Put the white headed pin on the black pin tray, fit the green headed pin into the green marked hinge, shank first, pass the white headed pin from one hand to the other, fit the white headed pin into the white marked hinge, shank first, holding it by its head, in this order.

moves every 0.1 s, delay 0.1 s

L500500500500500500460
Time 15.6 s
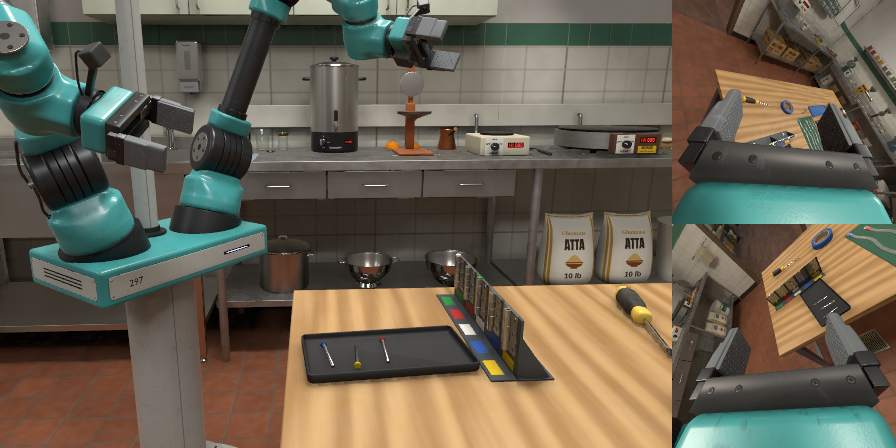C514 R448516430596528499487542410094 L557478516582515445458451423094

L500508495503499501460
L500520488507499502460
L500531480512498504500
L500536476515498505500
L499540473516499506460
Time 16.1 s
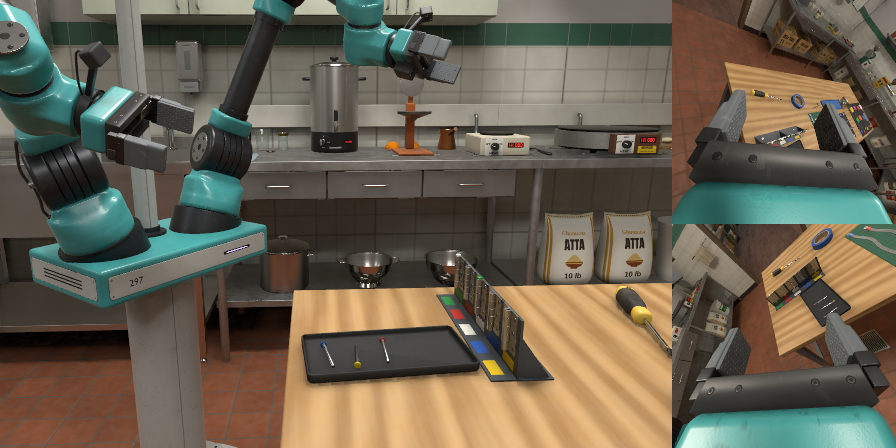C514 R448516430596528499487542410094 L557488510583526450462460416081

L499542474516499506460
L499541474516500507463
L499540474516501508500
L499541474515502509500
L499542474515503509500
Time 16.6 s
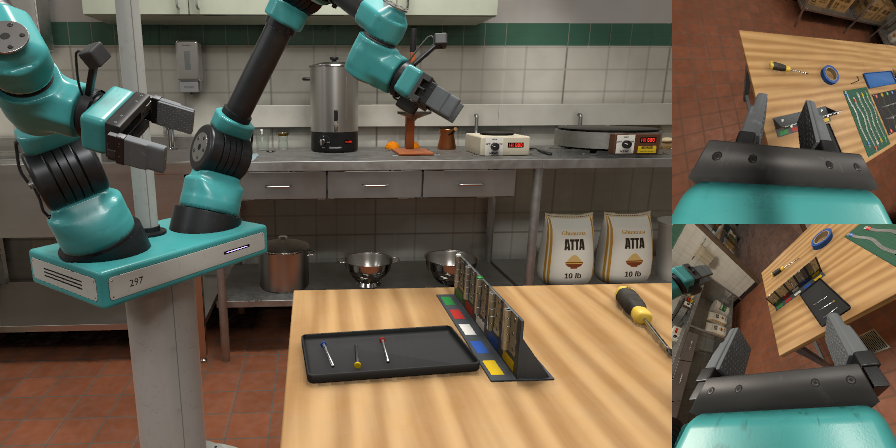C514 R448516430596528499487542410094 L557511496578551462467482407036

L499542474514504510500
L498542474514505511500
L498541474512506511500
L497542472511507512500
L498541473510508512500
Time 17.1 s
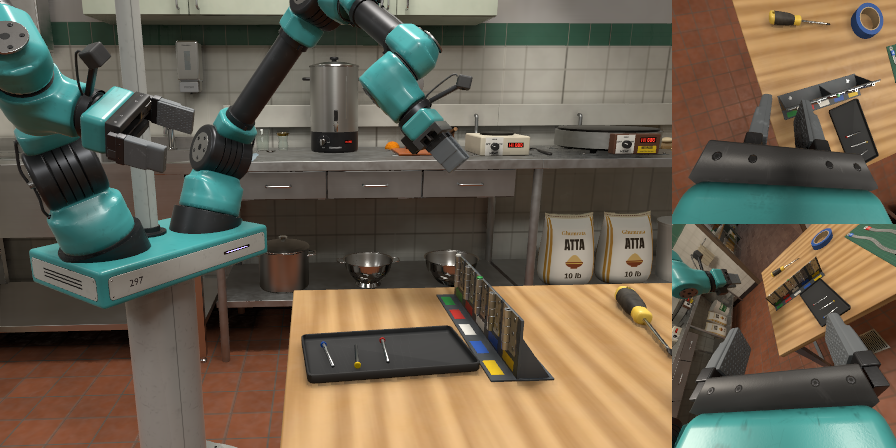C514 R448516431596528499487542410094 L556534481562573472461498408030

L498540474509509512500
L498537475507509512500
L498530479504508510500
L499521487502506506500
L499509495
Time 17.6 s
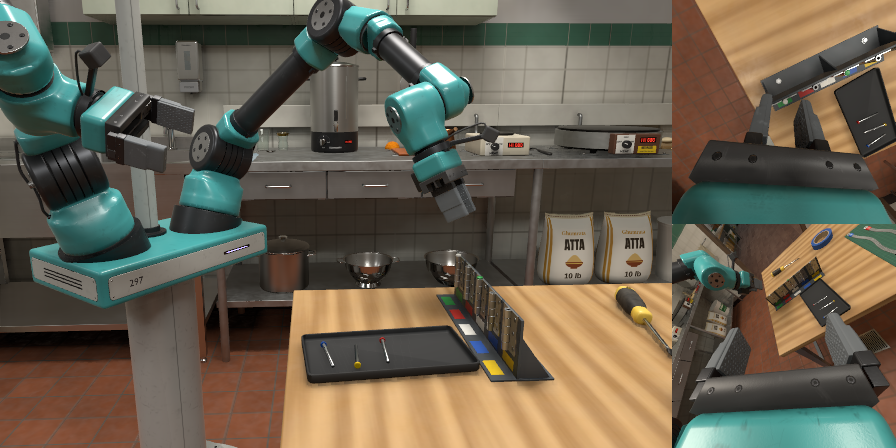C514 R448516430596528499487542410094 L555553468541588475447500415030

hold
hold
hold
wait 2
L502508498500500500482
L504517495
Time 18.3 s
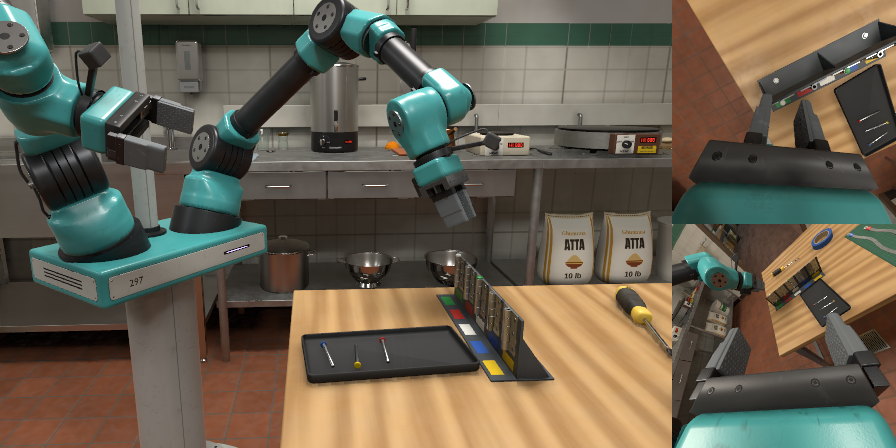C514 R448516431596528499487542410094 L555554467540588475446500416030

L505522494
L505520494
L504515497
L502511499
L501508500
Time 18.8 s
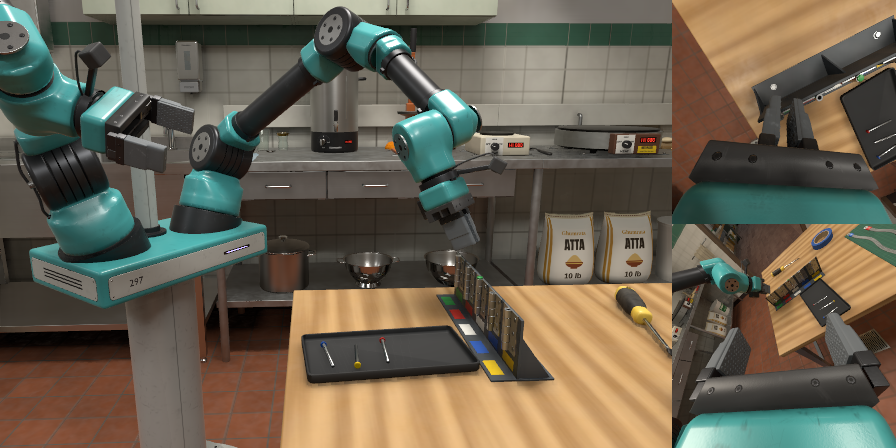C514 R448516431596528499487542410094 L557564465540588475446500416012

L500508499
L500505500
hold
hold
L500501500500500500488
hold
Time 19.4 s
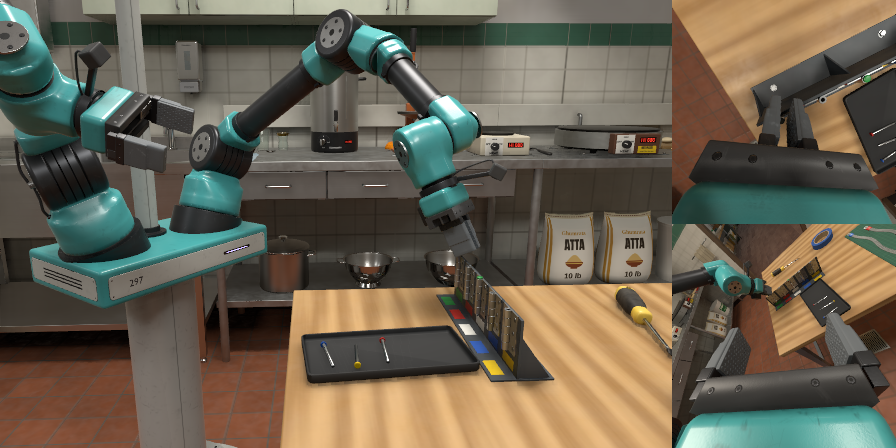C514 R448516430596528499487542410094 L557566465540588475446500416011

hold
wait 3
L500499500
L500496499
L500495499
L500495500
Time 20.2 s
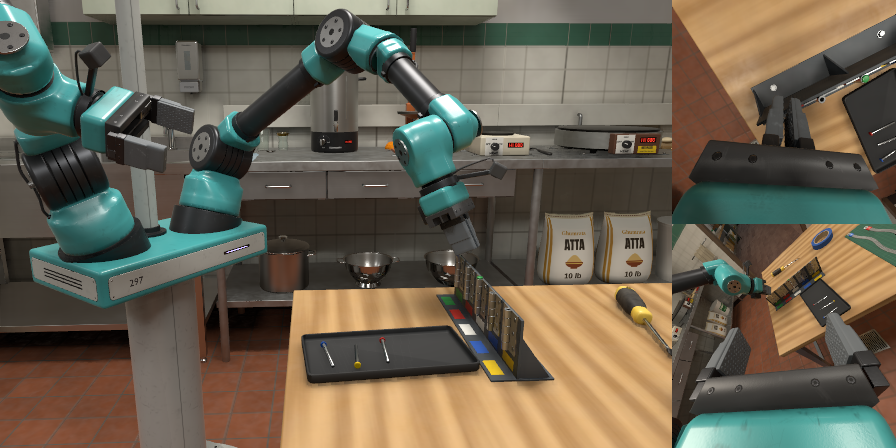C514 R448516431596528499487542410094 L557566465540588475446500416007

hold
hold
hold
L500498499
L500496499
L500494499
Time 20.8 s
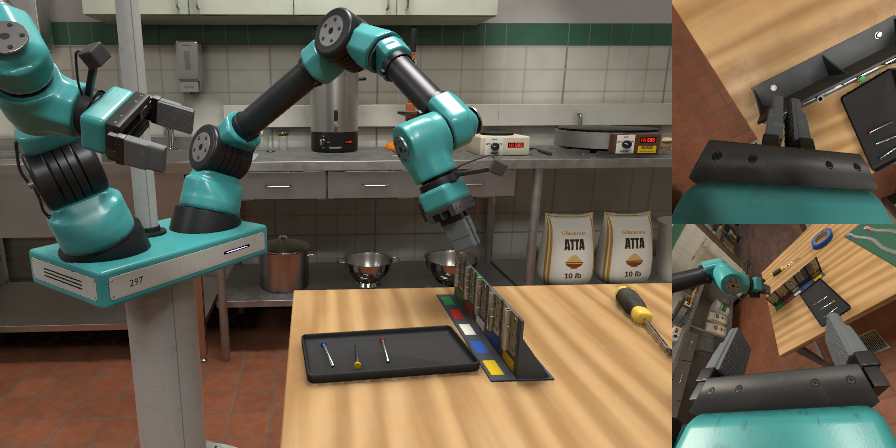C514 R448516430596528499487542410094 L557564465540588475446500416007

L500494500
L500494500
L500495500
L500495499
L500495499
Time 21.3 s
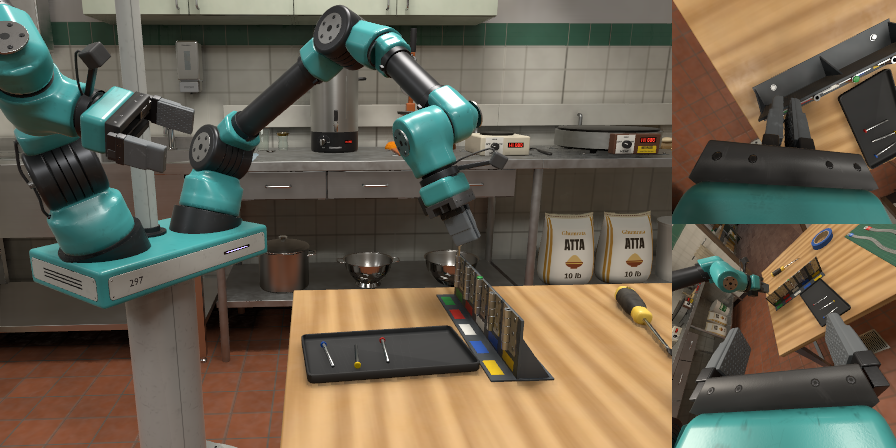C514 R448516430596528499487542410094 L557562465540588475446500416007

L500494500
L500494500
L500495500
L500496499
L500497499
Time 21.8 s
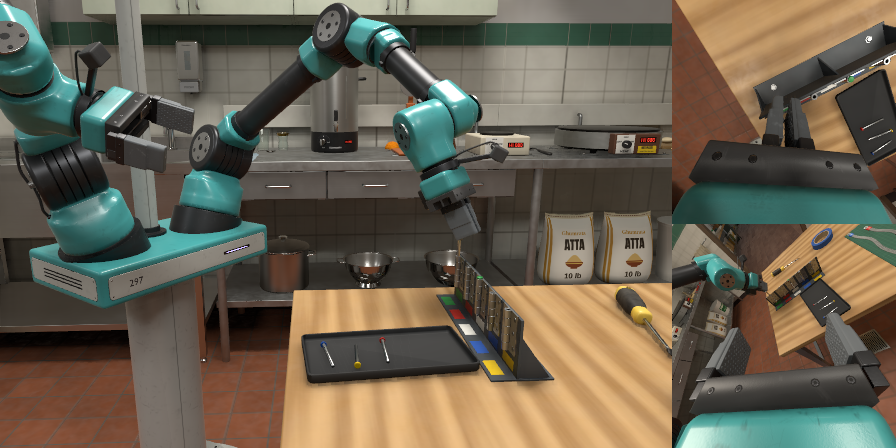C514 R448516430596528499487542410094 L557559465540588475446500416007

hold
L500499500
hold
L500499500
L500498500
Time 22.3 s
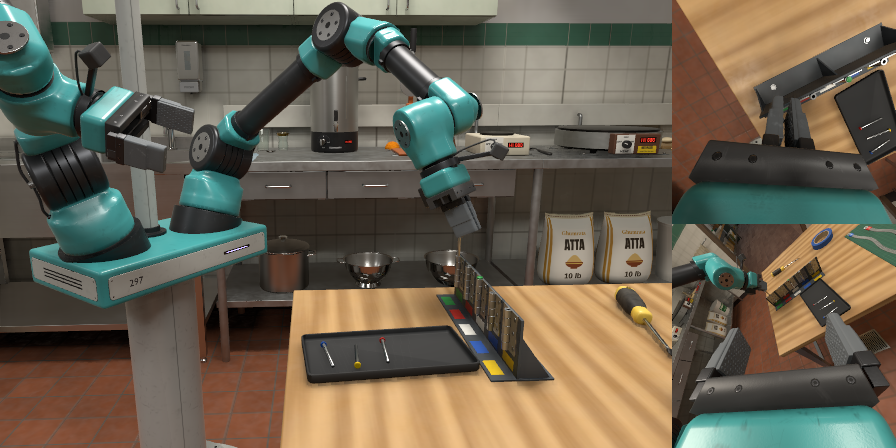C514 R448516430596528499487542410094 L557558465540588475446500416007

L500495499
L500494499
L500494500
L500493500
L500494500
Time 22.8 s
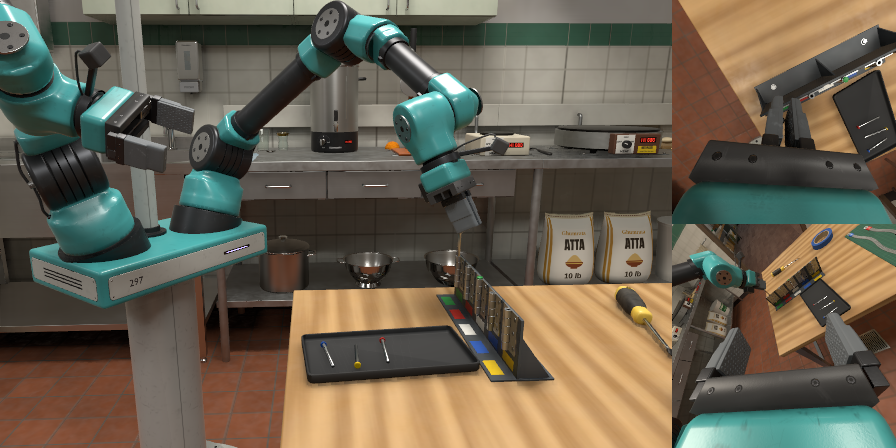C514 R448516430596528499487542410094 L557556465540588475446500416008

L500495499
L500495500
L500494500
L500494500
L500495500
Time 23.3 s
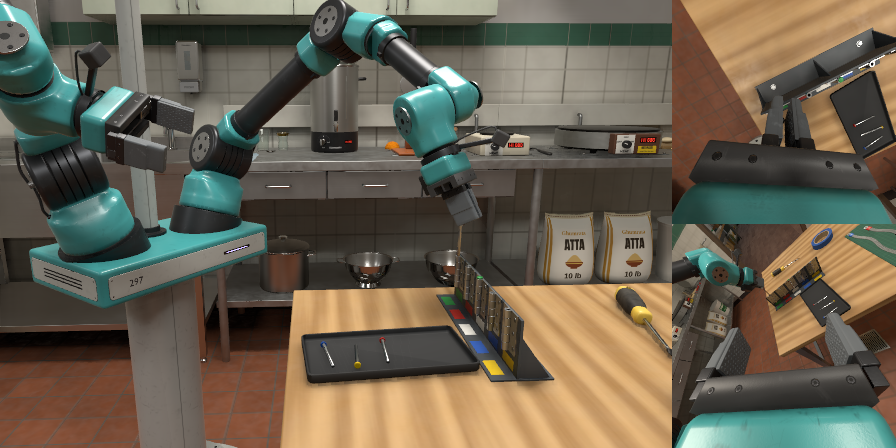C514 R448516430596528499487542410094 L558553464540588475446500416008

L500494500
L500491500
L500490500
L500494500
L500498500
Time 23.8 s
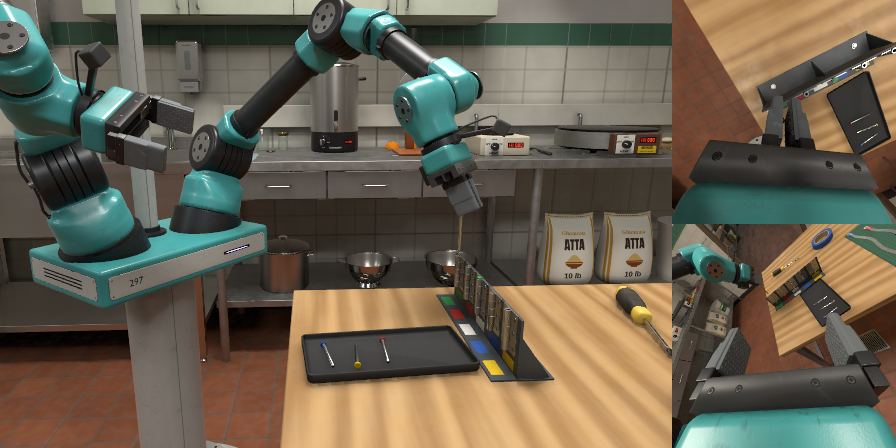C514 R448516430596528499487542410094 L558548464540588475446500416008

hold
hold
L495499493
L489498484499501499500
L483502476500502499500
L480508471500502500500
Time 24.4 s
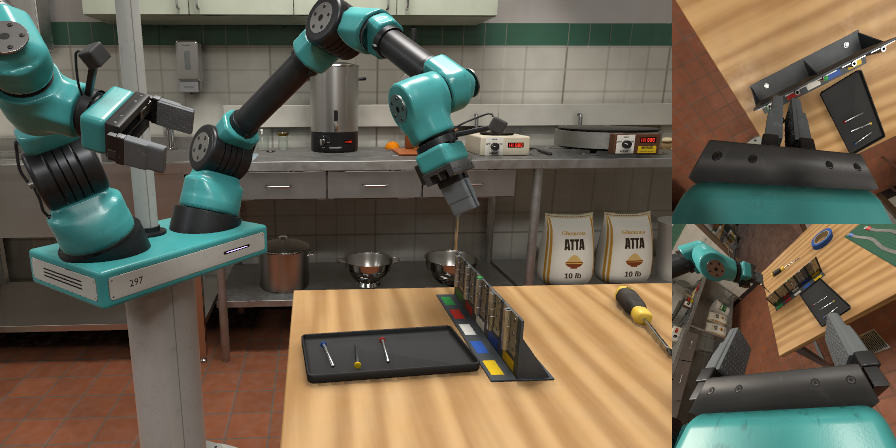C514 R448516431596528499487542410094 L554548460540588474445500416008

L476513466500502501500
L475514464
L474514463500502500500
L473514462
L474514463
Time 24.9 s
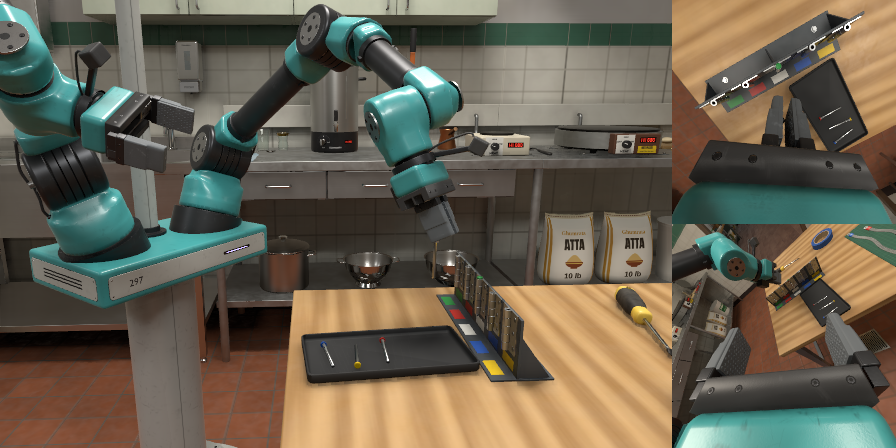C514 R448516430596528499487542410094 L541555441539588473443500418008

L475515464
L479515471499501500500
L485514479
L489515484500501500500
L491517489501500500500
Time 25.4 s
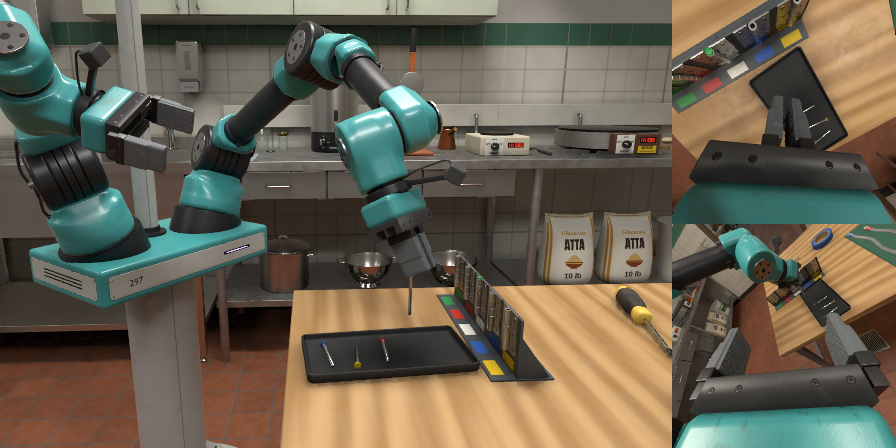C514 R448516430596528499487542410094 L531563425538588472442499419008

L496511494
L499504498
hold
hold
L500506500500500500509
L500512500
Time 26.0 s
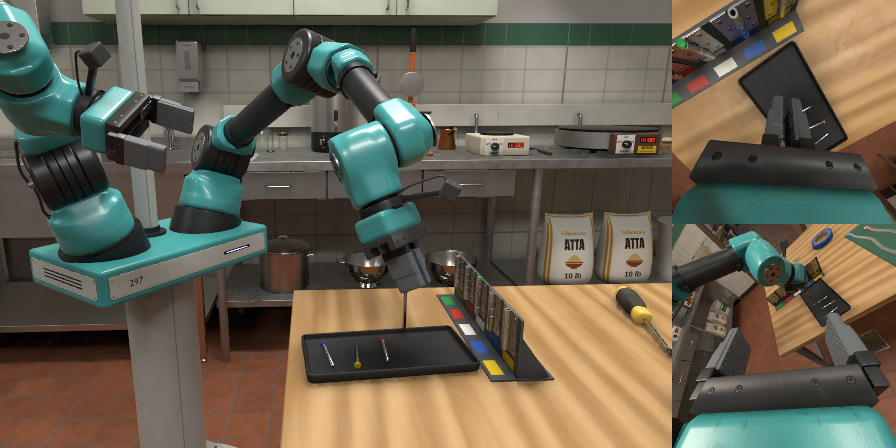C514 R448516430596528499487542410094 L529567422539588473442500419008

L502514498
L505512496
L511509492
L516506489
L517510488
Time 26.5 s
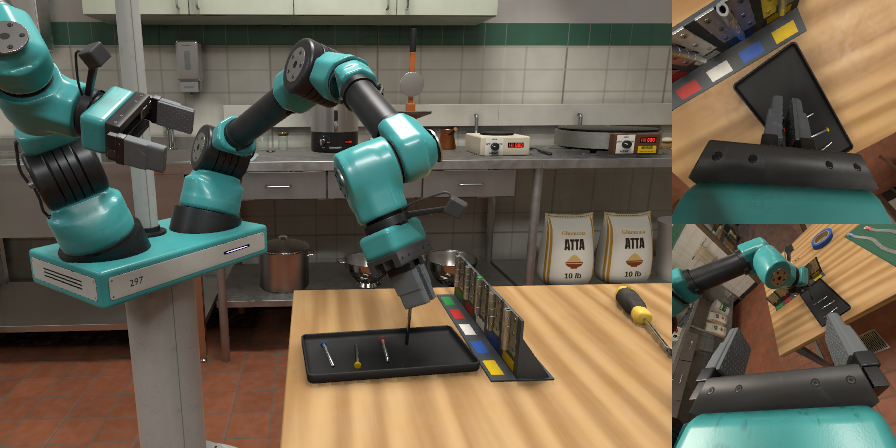C514 R448516431596528499487542410094 L531572420539588473442500419009

L516512488500500500509
L515515489
L513516491
L510517493
L507516495
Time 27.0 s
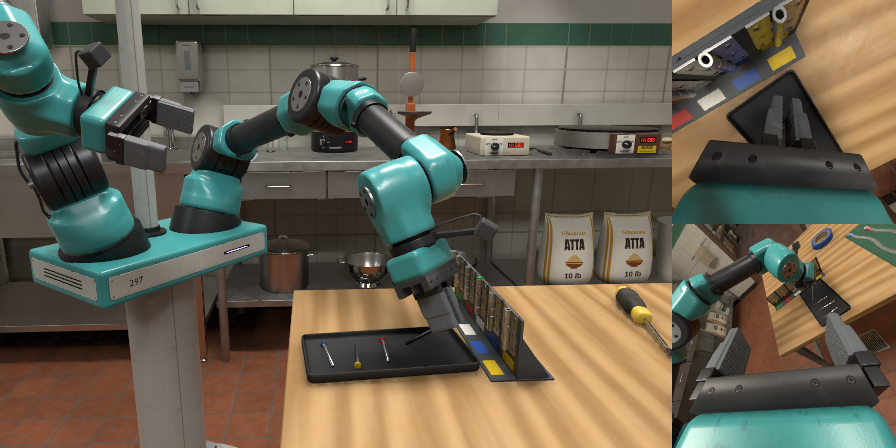C514 R448516430596528499487542410094 L540579414538588473442500419009

L504514497
L503513498
L502508498
L500503499
hold
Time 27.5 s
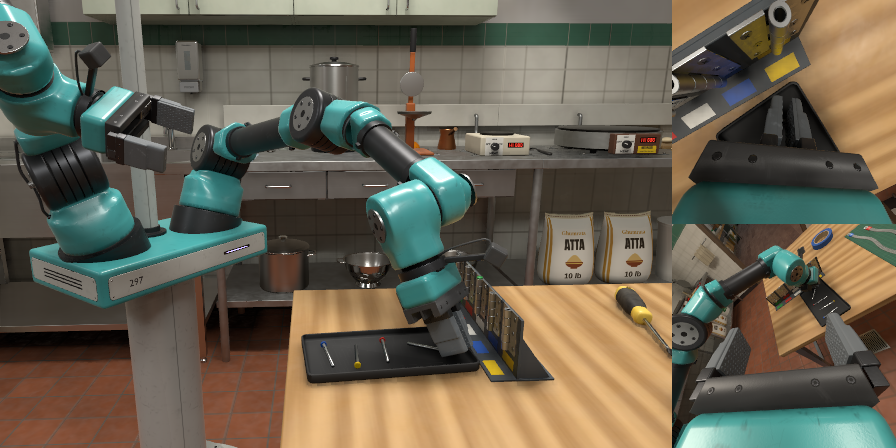C514 R448516430596528499487542410094 L542586413538588473442500419009

hold
L500500500500500500510
hold
hold
hold
